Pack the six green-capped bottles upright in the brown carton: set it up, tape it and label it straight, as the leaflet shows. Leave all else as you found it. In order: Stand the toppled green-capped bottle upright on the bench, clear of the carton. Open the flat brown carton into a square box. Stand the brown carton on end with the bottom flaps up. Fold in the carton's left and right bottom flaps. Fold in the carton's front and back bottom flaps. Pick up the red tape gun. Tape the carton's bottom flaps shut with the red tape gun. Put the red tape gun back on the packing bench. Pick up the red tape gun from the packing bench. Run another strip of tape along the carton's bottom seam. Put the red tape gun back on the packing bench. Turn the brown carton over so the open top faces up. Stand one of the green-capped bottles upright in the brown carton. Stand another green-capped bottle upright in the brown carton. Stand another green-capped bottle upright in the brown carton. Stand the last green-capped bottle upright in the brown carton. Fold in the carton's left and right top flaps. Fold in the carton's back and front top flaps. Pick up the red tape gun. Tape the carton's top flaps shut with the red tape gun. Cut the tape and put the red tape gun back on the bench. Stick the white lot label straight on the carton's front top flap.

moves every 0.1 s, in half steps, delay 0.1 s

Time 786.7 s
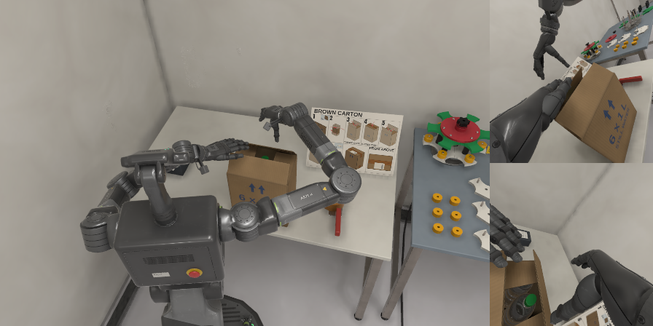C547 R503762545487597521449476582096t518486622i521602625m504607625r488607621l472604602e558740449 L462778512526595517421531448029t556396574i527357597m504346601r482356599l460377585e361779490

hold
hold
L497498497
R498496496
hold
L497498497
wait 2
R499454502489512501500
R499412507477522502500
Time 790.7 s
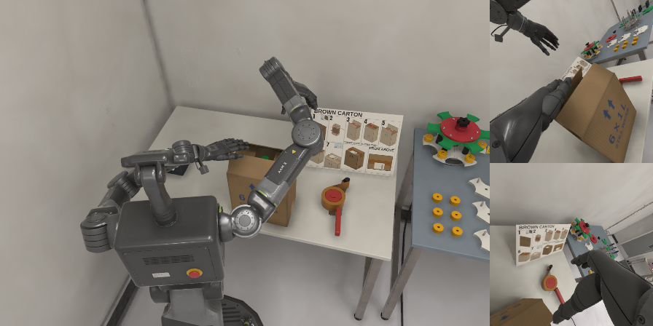C547 R532746553502599489596501529096t515487623i521602625m504607625r488607621l472604602e532716478 L462778512526595517421531447029t556396574i527357597m504346602r482355597l460377585e361780490

hold
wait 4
R497496497
hold
hold
R497496497 B502499495
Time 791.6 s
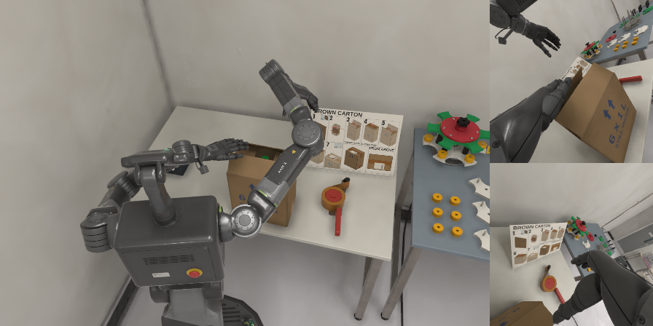C547 R533748553503599490596500526096t515487623i521602625m504607625r488607621l472604602e532716478 L462778512526595517421531447029t556396574i527357597m504346602r482355597l460377585e361780490

B508495480
B516489463
B522486452
B522486452
B516489463
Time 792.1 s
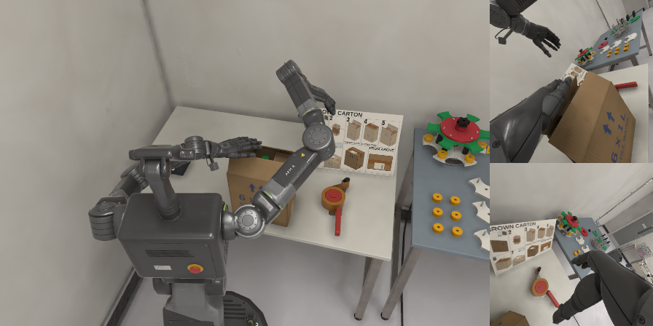C547 R552747547502599490599499515096t515487623i521602625m504607625r488607621l472604602e541716474 L477778514528595514415531457029t556396574i527357597m504346602r482355597l460377585e373780502

B508495483
R486486486
hold
hold
hold
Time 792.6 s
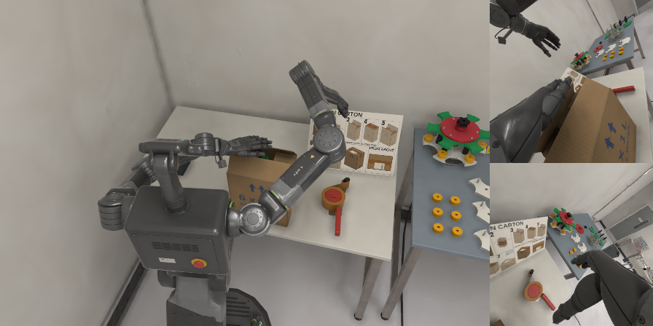C547 R559747543502599490599499510096t515487623i521602625m504607625r488607621l472604602e548716470 L482778515529595513413531461029t556396574i527357597m504346602r482355597l460377585e380780510

hold
hold
hold
hold
hold
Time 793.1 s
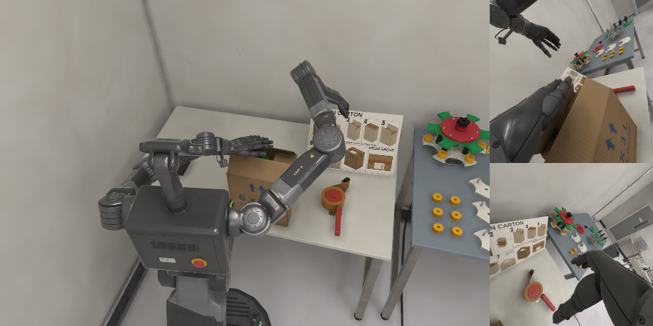C547 R561748545501599489599500510096t515487623i521602625m504607625r488607621l472604602e548716470 L484778516528595513413531461029t556396574i527357597m504346602r482355597l460377585e381780510

hold
R512542495500502500500t500505501i500497500m500495500r500494500l500496502
R525588492500506500500t500511502i500492500m500489500r500489500l500492504
R532610487500506500500t500511501i500492499m500488500r499487500l501490505
R530606486500506500500t499513500m500488500r499487500l500490504e526544485
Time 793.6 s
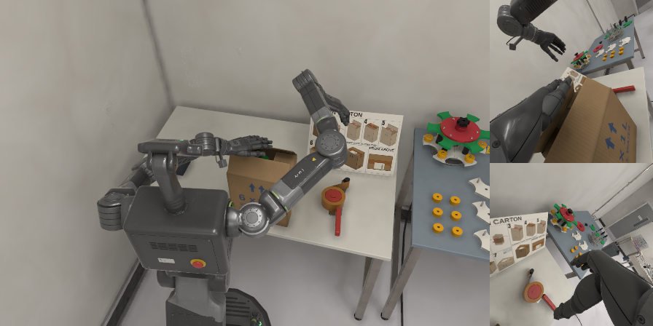C547 R564760544501599489600500508088t516494624i521595627m504599625r488599621l472596606e550721469 L483778515528595513413531461029t556396574i527357597m504346602r482355597l460377585e381780510

R525604482500506500500t499511500i500493499m500488500r500487500l500488502e523540482
R521602478502506501500t500512500i500489500m500488500r500487500l500489501e521540484
R519604474500506500500t500503500i500498500m500497500r500496500l500499500e520542483
R519602471500504500500t500507500i500497500m499500500r500497500l500501500
R517604467500504500500t500501500i500498500m500498500r500498500l500499500
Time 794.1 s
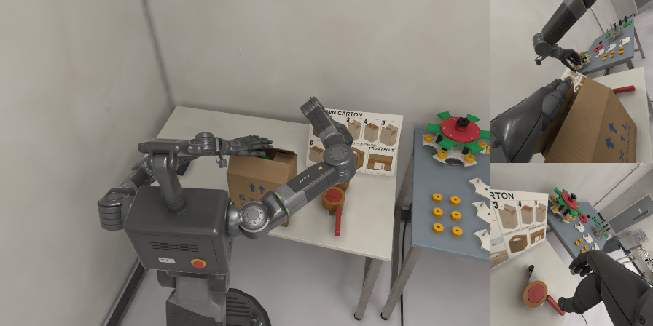C547 R571788539500599489600500503062t515509624i521586625m504585625r487583621l472585609e557732465 L483778515528595513413531461029t556396574i527357597m504346602r482355597l460377585e381780510

R516602466500506500500t500504500i500495500m500495500r500496500
R512600461500506500500t500503500i500495500
R509600455501504498500i500498500m500499500r500499500e514532478
R507598451501504498500t501512499i500494500m500498500e511530481
R504596449500506500500t500502500i500499500m500499500e510530479
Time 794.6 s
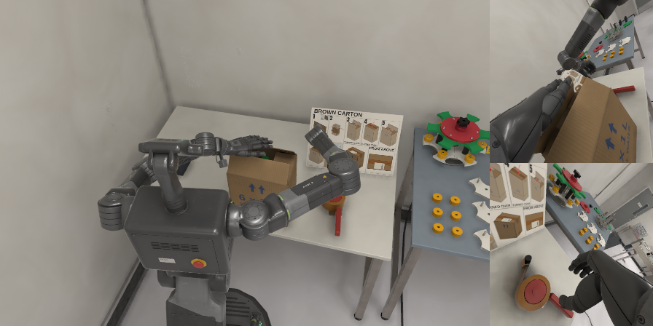C547 R575816529500599489600500499053t515514624i521581625m504582625r487580621l473582609e561742460 L483778515528595513413531461029t556396574i527357597m504346602r482355597l460377585e381780510

R502594444t500508499i500494500m500496500e510534479
R501592440500504500500t499495500i500501500m500499500e509532476
R499590436502506501500e508528478
R496580439502506501500
R495550462
